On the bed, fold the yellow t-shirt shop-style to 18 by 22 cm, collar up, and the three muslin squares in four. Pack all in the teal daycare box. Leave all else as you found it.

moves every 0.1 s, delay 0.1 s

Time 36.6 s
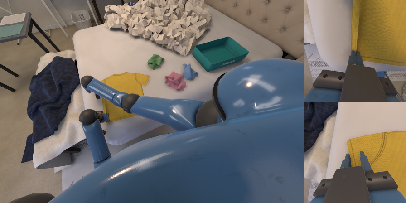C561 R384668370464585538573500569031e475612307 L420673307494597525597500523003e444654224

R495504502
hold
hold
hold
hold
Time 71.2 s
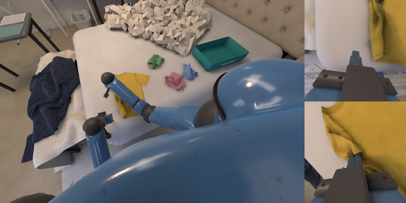C561 R428668368485593534597520487003e498636302 L428662308487587548597500525000e447653212

hold
hold
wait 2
R500501500500501500513
R500499500500501500524
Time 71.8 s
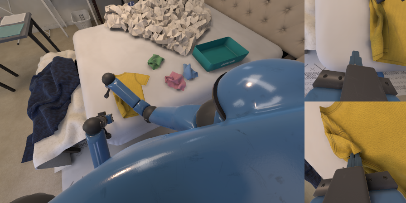C561 R428669369484593534597521486003e499636302 L428662308487587548597500525000e447653212

R500495500
R500491500500500500519
R502487501
R503486501
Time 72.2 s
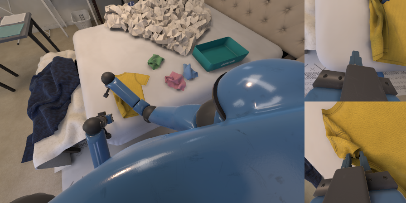C561 R428667369485593534597521485028e498636302 L428662308487587548597500525000e447653212

R504488501500499500500
R504490501
R506492502500499499500
R507492502501498498500
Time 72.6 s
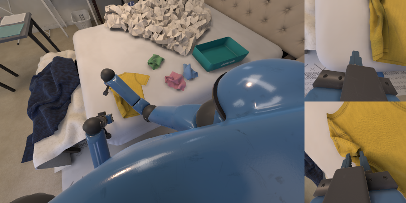C561 R430661369484593534597521486028e498635303 L428662308487587548597500525000e447653212

R509493502501496498500
R510493502502495497500
R512494502502494496500
R513495502502493496500
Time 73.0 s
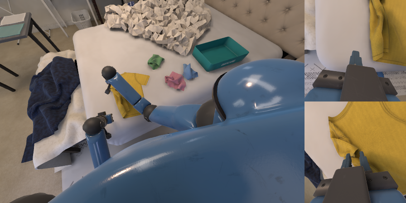C561 R434657370486593535598518492028e499636303 L428662308487587548597500525000e447653212

R515496502503492496500
R516496502503491495500
R517496503503490494500
R518497503504489494500
